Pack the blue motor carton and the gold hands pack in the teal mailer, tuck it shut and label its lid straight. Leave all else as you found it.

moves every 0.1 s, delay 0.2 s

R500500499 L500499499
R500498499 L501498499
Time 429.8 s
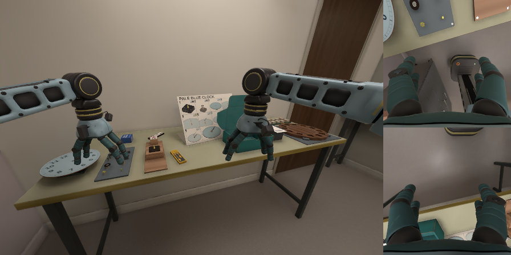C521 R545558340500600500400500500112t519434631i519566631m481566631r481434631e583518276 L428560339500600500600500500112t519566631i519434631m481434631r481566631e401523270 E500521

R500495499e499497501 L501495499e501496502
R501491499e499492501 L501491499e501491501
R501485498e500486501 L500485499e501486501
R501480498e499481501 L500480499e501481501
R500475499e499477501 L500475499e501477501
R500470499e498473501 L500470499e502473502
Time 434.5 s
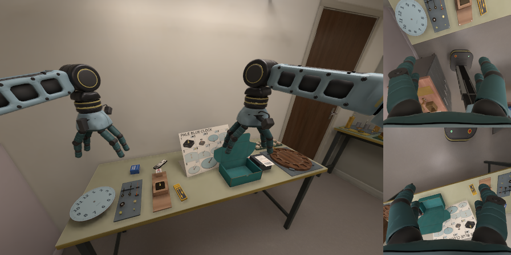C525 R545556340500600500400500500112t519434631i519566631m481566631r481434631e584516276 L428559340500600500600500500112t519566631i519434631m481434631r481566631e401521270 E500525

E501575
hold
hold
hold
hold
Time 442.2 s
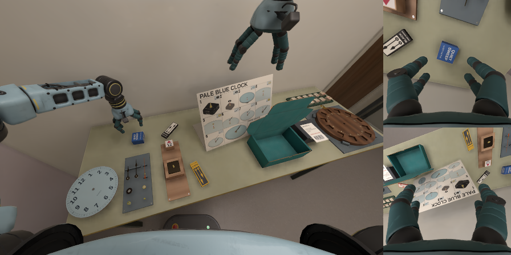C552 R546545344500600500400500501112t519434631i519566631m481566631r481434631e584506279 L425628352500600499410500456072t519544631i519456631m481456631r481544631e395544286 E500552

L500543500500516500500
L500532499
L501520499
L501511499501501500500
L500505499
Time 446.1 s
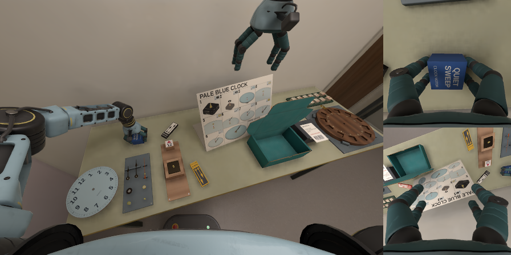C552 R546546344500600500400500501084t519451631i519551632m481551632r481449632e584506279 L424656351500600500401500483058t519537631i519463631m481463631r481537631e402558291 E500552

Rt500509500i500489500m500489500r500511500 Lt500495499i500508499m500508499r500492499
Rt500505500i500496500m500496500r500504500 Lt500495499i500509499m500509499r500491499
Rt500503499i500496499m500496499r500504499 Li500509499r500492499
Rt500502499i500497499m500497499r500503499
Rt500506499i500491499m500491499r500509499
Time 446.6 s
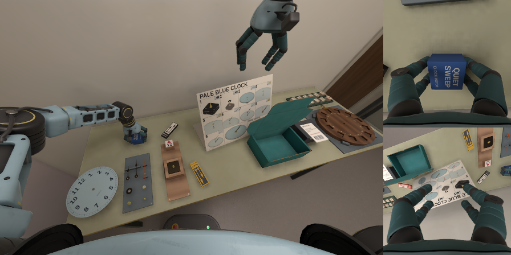C552 R546546344500600500400500501054t519466631i519536632m481536632r481464632e584506279 L424656351500600500401500483054t519534631i519465631m481465631r481535631e402558291 E500552

Rt500502500i500497500m500497500r500503500
R500501498t500499500i500499500m500499500r500501500 L501498499
R498507495500499500500i500502500m500502500r500498500 L501491499
R494515491500498500500 L501482498
R489528485500496500500 L502467497
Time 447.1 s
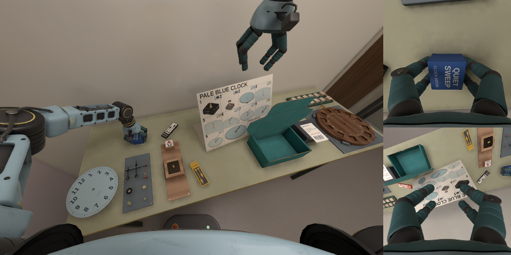C552 R546546344500600500400500501047t519469631i519532631m481532631r481468631e584506279 L425656351500600500401500483053t519534631i519465631m481465631r481535631e402558291 E500552

R484540479500494500500e512506498 L506456493500501500500
R480550474500492500500e513508499 L517454483500502500500
R478557470500491501500e511508500 L530458471499504500500
R476561468500490501500e509510503 L541465461499505500500
R476563468500490501500e505510506 L548471456499506500500
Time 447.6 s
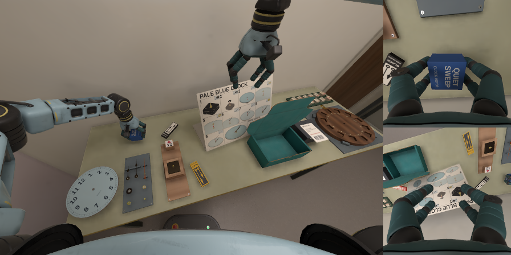C552 R540559338501600500400501494049t519467631i519533631m481533631r481467631e588507278 L427642349500600500401500484053t519534631i519465631m481465631r481535631e398552288 E500552

R475563468500490501500e501511510 L551474454500506500500
R475563468500490501500e496511512 L552476453499506500500
R475563468500490501500e492512515 L552477452499506500500
R475563468500491501500e488513517 L551478452499506500500
R475563468500491501500e483514520 L548479454499506500500
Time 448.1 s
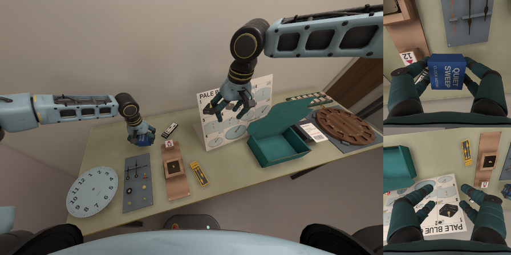C552 R530584327501600500402501481049t519467631i519533631m481533631r481467631e590511280 L446631333500600501400500492053t519534631i519465631m481465631r481535631e394544285 E500552

R475563468500490501500e479515522 L544481458499506499500
R475563468500490501500e474516523 L534485467
R475563468500490501500e469519524 L525490476499503499500
R475563468500490500500e466523525 L516494485
R475563468500490500500e469534526 L510496491500501500500
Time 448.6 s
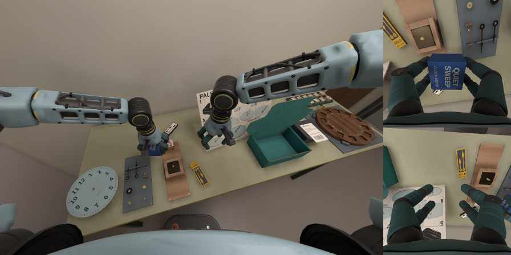C552 R520609315500600500405501468049t519467631i519533631m481533631r481467631e583516288 L462624317500600500400500499053t519534631i519465631m481465631r481535631e398539288 E500552

R477564470500491501500e470540525 L505498495500501500500
R479566474500492501500e475551524
R485565481e483558521
R490561487e490559516
R495549493e495549510
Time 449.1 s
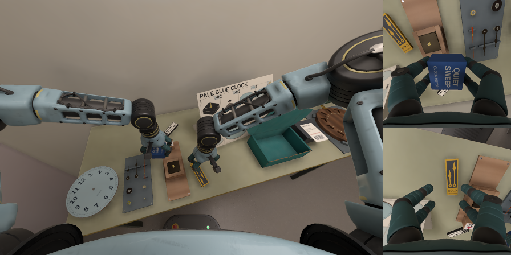C552 R511634304501600500410501457049t519467631i519533631m481533631r481467631e571528298 L465623314500600500400500500053t519534631i519465631m481465631r481535631e400538289 E500552

R499536497501499501500e499536505
R500522499e503526501
R501512499e505519500 Le501500500
R501506499e504512500
Re502505500
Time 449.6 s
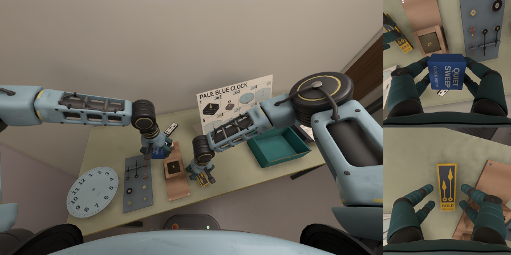C552 R509650302500600500411500455049t519467631i519533631m481533631r481467631e568546302 L465623314500600500400500500053t519534631i519465631m481465631r481535631e400538289 E500552

R501501500
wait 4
R501499498
hold
hold
hold
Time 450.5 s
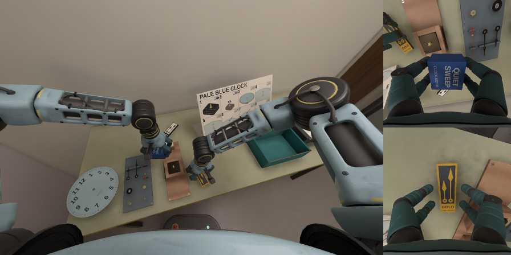C552 R509652302500600500411500455049t519467631i519533631m481533631r481467631e569549302 L465624314500600500400500500053t519534631i519465631m481465631r481535631e400538289 E500552

R500505499500499500500
R500510499
R500513499e499515500
R500512499500499500500e500515500
R500509499e504516499
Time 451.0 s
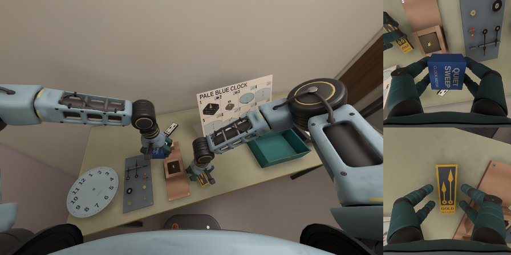C552 R509654302500600500411500454049t519467631i519533631m481533631r481467631e569550302 L465624314500600500400500500053t519534631i519465631m481465631r481535631e400538289 E500552

R500506499e505512499
Re503509499
R501502499
hold
hold
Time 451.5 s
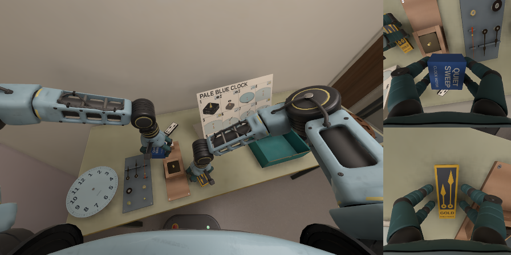C552 R509656302500600500411500454049t519467631i519533631m481533631r481467631e570554302 L465623314500600500400500500053t519534631i519465631m481465631r481535631e400537289 E500552

hold
Rt500505500i500495500m500495500r500505500
hold
hold
Rt500504500i500495500m500495500r500505500
Rt500504500i500495500m500495500r500505500
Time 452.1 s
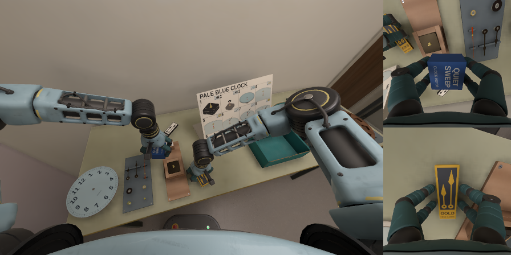C552 R509656302500600500411500454041t519471631i519529631m481529631r481471631e570555302 L465623314500600500400500500053t519534631i519465631m481465631r481535631e400537289 E500552

Rt500504500
Rt500500501i500499500m500499500r500501500
Rt500501499i500497499m500497499r500503499
R500498499t500501499
R500492499
R501482499
R503468500500501500500i500498500m500498500
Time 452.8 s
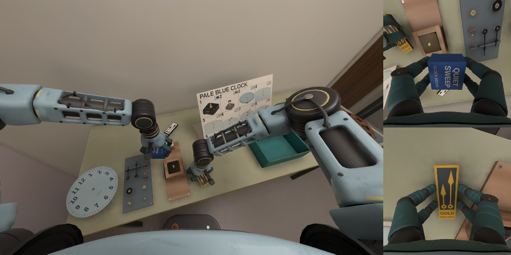C552 R509656302500600500411500454036t519474630i519526631m481526631r481474631e570555302 L465623314500600500400500500053t519534631i519465631m481465631r481535631e400537289 E500552

R506456501500503500500
R518450507500509500500
R530450513500516500500
R542453518500522500500t500501500r500502500e548469480
R549457521500526500500
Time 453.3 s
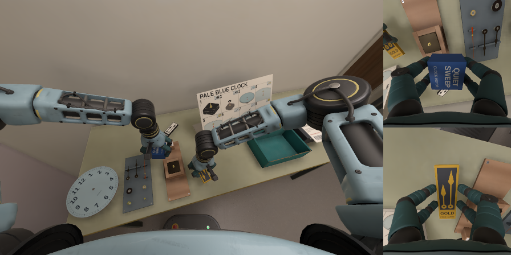C552 R512642303500600500409500458036t519474630i519526631m481526631r481474631e575548301 L465623314500600500400500500053t519534631i519465631m481465631r481535631e400537289 E500552

R550461522500527500500
R547465520499525500500
R538472516499521500500
R528480512499516499500
R517488507
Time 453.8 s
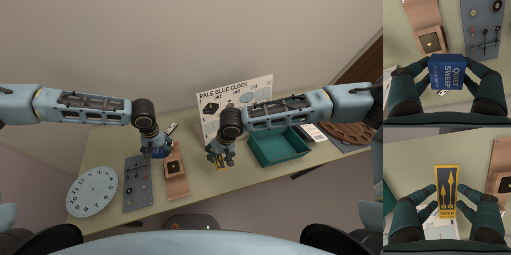C552 R530626311499600501401499490036t519474630i519526631m481526631r481474631e594537291 L465623314500600500400500500053t519534631i519465631m481465631r481535631e400537289 E500552

R509494503500505499500
R503497501
hold
hold
hold
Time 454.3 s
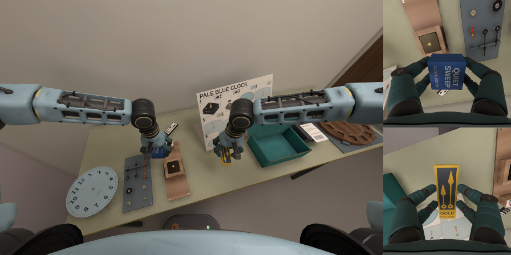C552 R535622314500600500400500501036t519474630i519526631m481526631r481474631e600536287 L465623314500600500400500500053t519534631i519465631m481465631r481535631e400537289 E500552

B500497501
B499491502
B498483504
B497476505
B497470507
B497464508
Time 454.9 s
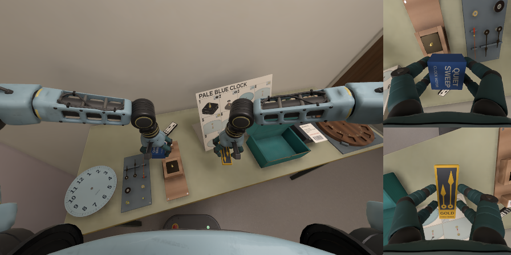C552 R536622314500600500400500501036t519474630i519526631m481526631r481474631e601536286 L466623314500600500400500500053t519534631i519465631m481465631r481535631e401537289 E500552

B496458510
B495453511
B495448513
B495444513
B494440514
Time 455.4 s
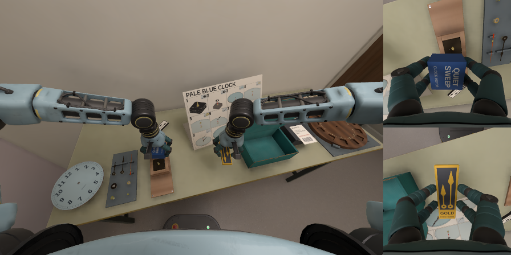C552 R536622314500600500400500501036t519474630i519526631m481526631r481474631e600536287 L466623314500600500400500500053t519534631i519465631m481465631r481535631e401537289 E500552

B494436515
B494433516
B494432516
B493431516
B493429516
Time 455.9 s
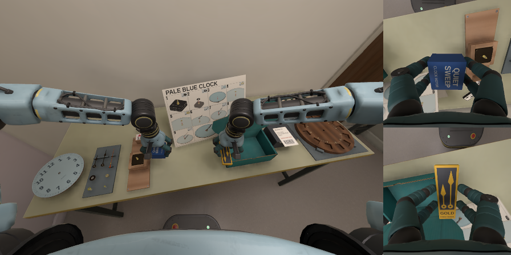C552 R535622314500600500400500501036t519474630i519526631m481526631r481474631e600536287 L465623314500600500400500500053t519534631i519465631m481465631r481535631e400537289 E500552

B494429517
B494430517
Rm500497499 B494432516
B494434515
B494437515
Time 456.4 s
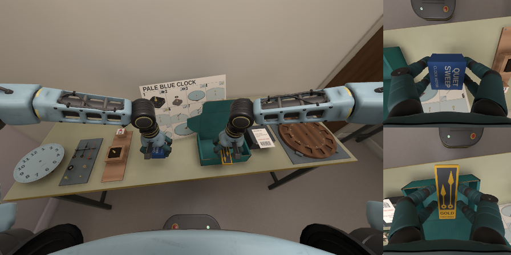C552 R535622314500600500400500501036t519474630i519526631m481526631r481474631e600536287 L465623314500600500400500500053t519534631i519465631m481465631r481535631e400537289 E500552

B494440514
B494444513
B495448512
B495453511
B496459510
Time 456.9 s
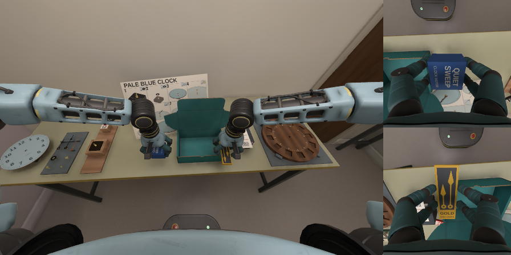C552 R535622314500600500400500501036t519473630i519526631m481526631r481474631e599536287 L465623314500600500400500500053t519534631i519465631m481465631r481535631e399537289 E500552

B497465508
B497471507
B497477505
B498484504
B500491502
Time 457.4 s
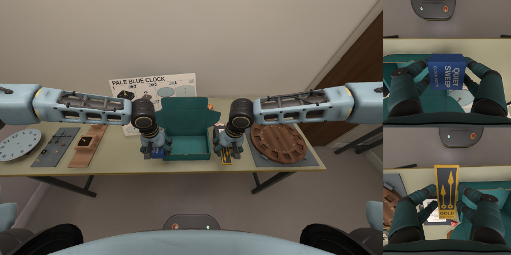C552 R535622314500600500400500501036t519473630i519526631m481526631r481474631e599536287 L465623314500600500400500500053t519534631i519465631m481465631r481535631e399537289 E500552

hold
hold
hold
hold
hold
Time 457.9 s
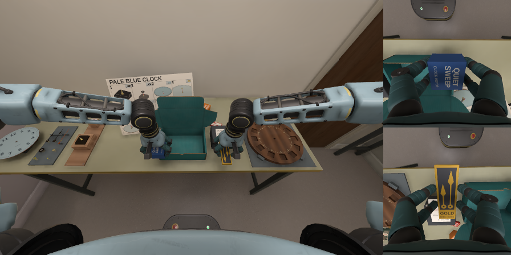C552 R535622314500600500400500501036t519473630i519526631m481526631r481474631e599536287 L465623314500600500400500500053t519534631i519465631m481465631r481535631e400537289 E500552

hold
hold
hold
R493501503
R485502509
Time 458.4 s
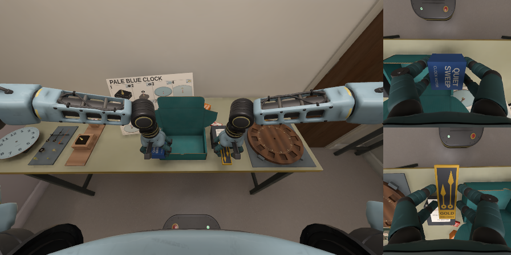C552 R535622314500600500400500501036t519473630i519526631m481526631r481474631e600536287 L465623314500600500400500500053t519534631i519465631m481465631r481535631e400537289 E500552

R472504517
R460506526
R450508532
R443509536e442513528
R439510538501499501500e437516525
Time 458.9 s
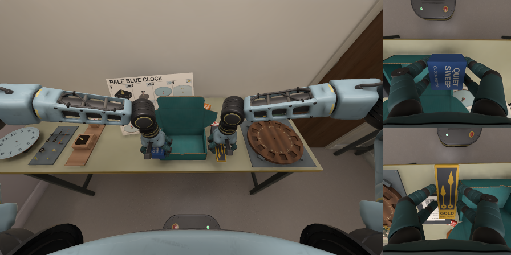C552 R529624319500600500400500501036t519473630i519526631m481526631r481474631e593537292 L465623314500600500400500500053t519534631i519465631m481465631r481535631e400537289 E500552

R439512538e436519520
R445522534
R454534528
R469548518
R483556510
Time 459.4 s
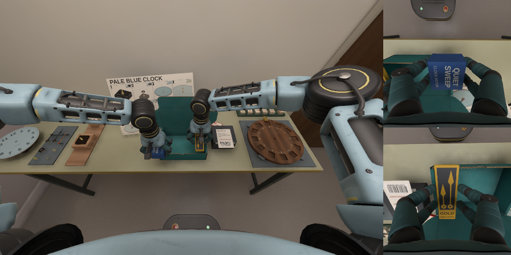C552 R507628333500600499400500500036t519473630i519526631m481526631r481474631e570544301 L465623314500600500400500500053t519534631i519465631m481465631r481535631e400537289 E500552

R494555503e478535499
R499548500
R501537499
R501528499
R501517499
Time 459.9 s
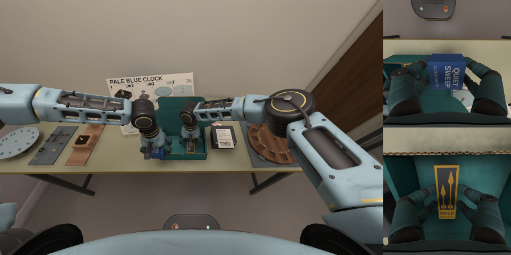C552 R499648338500600499400500500036t519473630i519526631m481526631r481474631e557558302 L465623314500600500400500500053t519534631i519465631m481465631r481535631e400537289 E500552

R502509499
R501503499
hold
hold
hold
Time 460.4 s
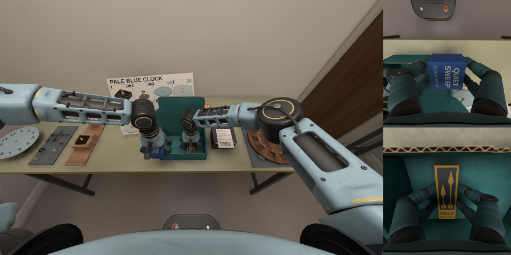C552 R499655338500600500400500500036t519473630i519526631m481526631r481474631e555562302 L465623314500600500400500500053t519534631i519465631m481465631r481535631e400537289 E500552

Rt500501500i500499500m500499500r500502500
R501499499t500499500i500501500m500500499r500499500
Rt500498500i500502500m500502500r500498500
Rt500496500i500504500m500504500r500495500
Rt500496500i500504500m500504500r500496500
Ri500504500m500504500
Rr500498500
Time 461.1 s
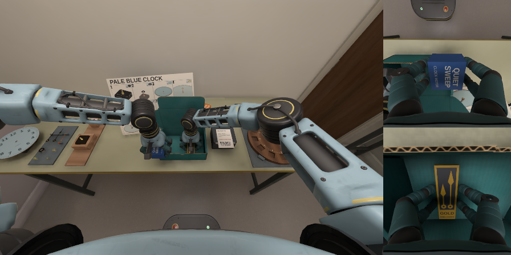C552 R499655338500600500400500500040t519471631i519528631m481528631r481472631e555562302 L465623314500600500400500500053t519534631i519465631m481465631r481535631e400537289 E500552

hold
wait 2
R501494499
R501486499
R501473499500498501500
R503460498500494503500e517476503
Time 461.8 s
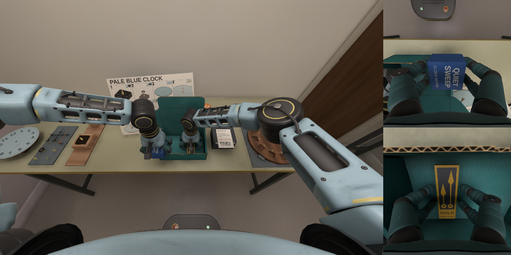C552 R499655338500600500400500500046t519469631i519531631m481531630r481468631e556562302 L465623314500600500400500500053t519534631i519465631m481465631r481535631e400537289 E500552

R507451497500487507500e530472502
R512446495501479512500e544470499
R517445494502473516500e556474493 L503500502
R523444494504469518500e560478489 L507501508
R529445495506467518500 L513504518
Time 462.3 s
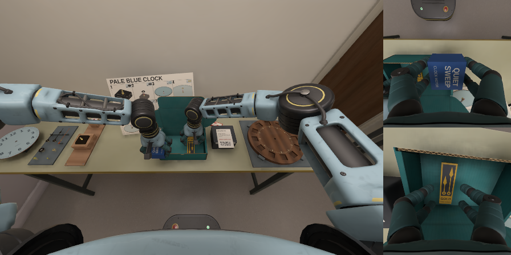C552 R501639338492600501401492486046t519469631i519532631m481531630r481468631e564553302 L466623314500600500400500500053t519534631i519465631m481465631r481535631e400537289 E500552

R534445497508466518500 L520507530
R539447501509466518500 L526510541
R544450504511467517500 L531513549
R548454510512467517500 L531520549e545519524
R550460515514468517500 L527533543e544526521
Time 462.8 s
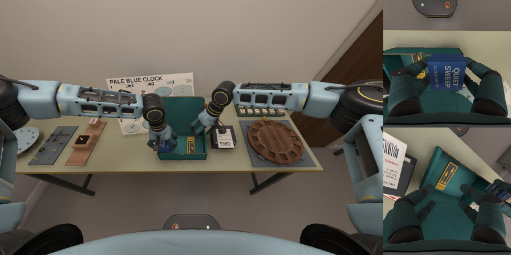C552 R512618337468595501421474444046t519469631i519532631m481531630r481468631e589546296 L471625324500600499400500500053t519534631i519465631m481465631r481535631e406539293 E500552

R548470523516469517500 L520545531e538530516
R544483530517470517500e517510485 L511554518e529534510
R530500535519471518500e505522496 L504554508e521532506
R513519538520472518500 L500548502
R497533534521474518500 L499539499
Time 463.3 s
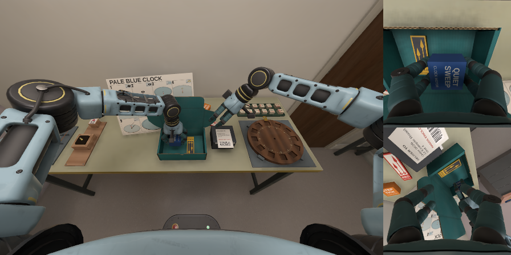C552 R529605345447585500458474413046t519469631i519532631m481531630r481468631e604549285 L480640338500600499400500500053t519534631i519465631m481465631r481535631e421549301 E500552

R485540527521476517500 L499530499
R481538518519481515500 L499521499
R482530510516486511500
R487519504511491507500 L499505498
R492510501507495504500
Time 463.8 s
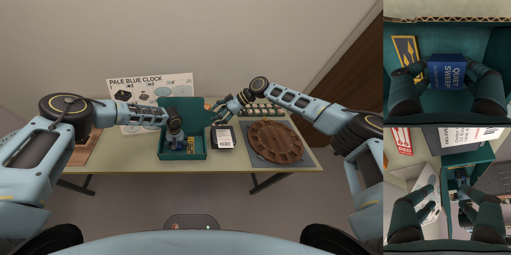C552 R527617356429570499494493400047t519469631i519532631m481531630r481468631e599562287 L480654338500600499400500500053t519534631i519465631m481465631r481535631e426558301 E500552

hold
hold
hold
hold
hold
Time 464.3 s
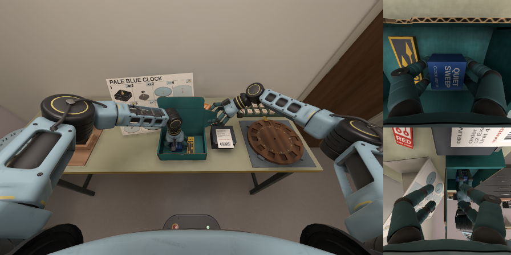C552 R525620358426567500500501400047t519469631i519532631m481531630r481468631e597567288 L480655338500600500400500500053t519534631i519465631m481465631r481535631e426559301 E500552

hold
hold
R498499498 L499499499
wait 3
L499500499
hold
hold
L499499499t500498500i500504500m500504500r500496500
Lt500499500i500499500m500499500r500499500
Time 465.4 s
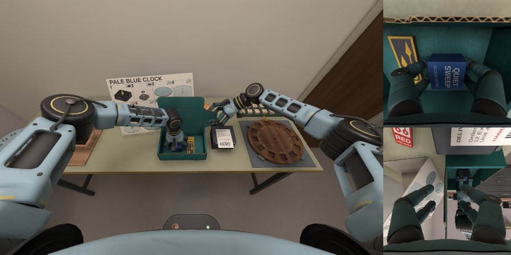C552 R524620357426567501500501400047t519469631i519532631m481531630r481468631e597567288 L480655338500600500400500500053t519534631i519465631m481465631r481535631e426559301 E500552

Lt500502500i500498500m500498500r500502500
Lt500504500i500496500m500496500r500504500
Lt500507500i500494500m500494500r500507500
Li500495500m500495500
Li500497500m500497500
Lt500501500r500501500
hold
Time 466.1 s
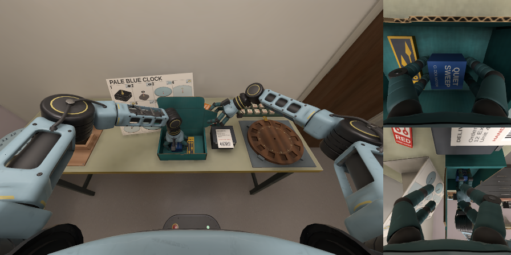C552 R524620357426567501500501400047t519469631i519532631m481531630r481468631e597567288 L480655338500600500400500500067t519542631i519458631m481459631r481541631e426559301 E500552

hold
L500495499
L500487499
L499475499500502499500
L497463498500505498500
L492453498501512495500e476474495
L487446497501521492500e467473490
L481444497502528490500e460474485
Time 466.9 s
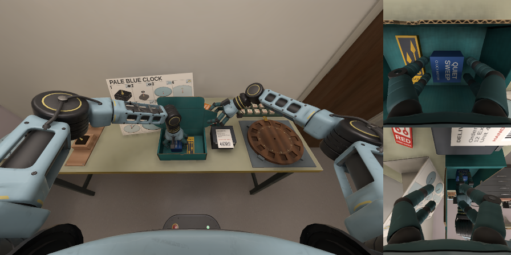C552 R524620357426567500500501400047t519469631i519532631m481531630r481468631e596567288 L480649338501600500400501502067t519542631i519458631m481458631r481542631e424556301 E500552

L477444496503532489500
L473444497504533489500
L469445498505534489500
L464446500505534489500
L460448504506534490500
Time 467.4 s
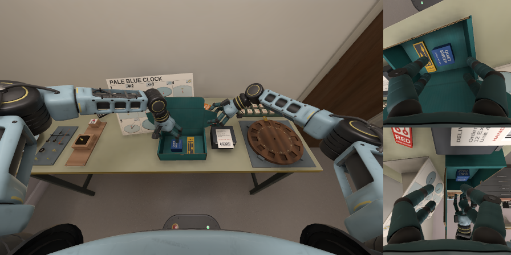C552 R524621357426567500500501400047t519469631i519532631m481531630r481468631e597567288 L473628338513599501407512535067t519542631i519458631m481458631r481542631e408546295 E500552

R500499499 L456453508508534490500
L453458515509534490500e473497474
L454469521510534490500
L458481528511533490500
L469499533512533490500
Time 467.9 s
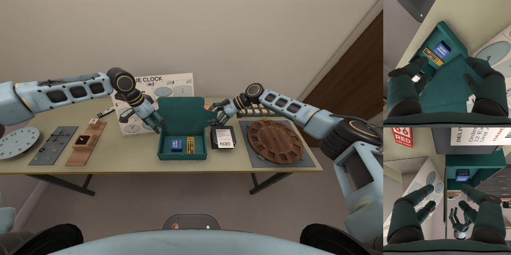C552 R525620357426567501500501400047t519469631i519532631m481531630r481468631e597567289 L459608340527596501435518574067t519542631i519458631m481458631r481542631e393543284 E500552

L484518535513532490500
L499531532514531490500
L511536526514528490500
L516533518513523491500
L516526511511517492500
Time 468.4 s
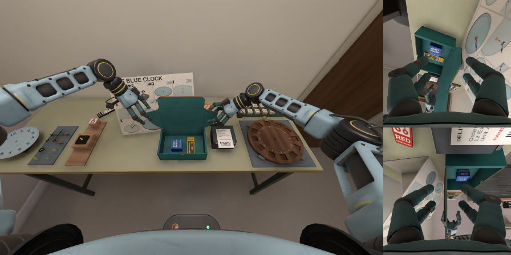C552 R525620358426567501500501400047t519469631i519532631m481531630r481468631e597567289 L448608353541591499475512596067t519542631i519458631m481458631r481542631e393548284 E500552

L512517505508512495500
hold
L503504500
hold
hold
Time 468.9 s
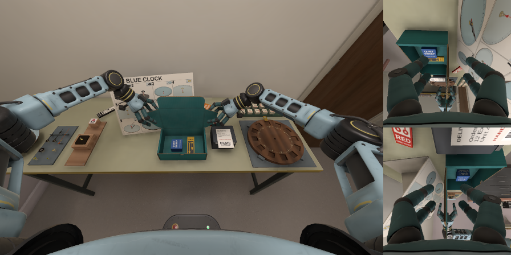C552 R525620357426567501500501400047t519469631i519532631m481531630r481468631e597567288 L453617358550587500499500600067t519542631i519458631m481458631r481542631e397555288 E500552

hold
hold
hold
L501499498
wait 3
Rt500504501i500495500m500496501r500505500 Lt500495500i500505500m500505500r500495500
hold
Rt500505500i500495500m500496500r500505500 Lt500495500i500505500m500505500r500495500
